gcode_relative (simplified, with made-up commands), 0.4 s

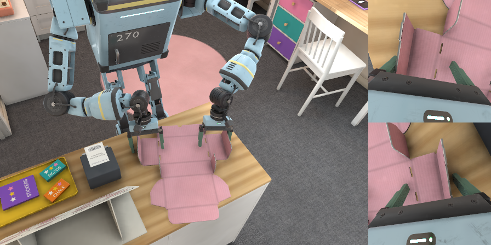R 447 -109 21, 43 -4 -90, -30 -95 -10, 110. L 536 155 21, 36 -22 -91, -32 -94 10, 109. Base. Camera 1114 -348 1034, -55 33 -77, 44 90 7

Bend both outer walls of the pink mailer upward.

T1 G91 G1 X3.8 Y9.5 Z0.1 A-0.2 B0.1 C0.0 S109.7
T2 G91 G1 X0.3 Y-2.2 Z0.8 A0.2 B-0.1 C0.0 S109.6
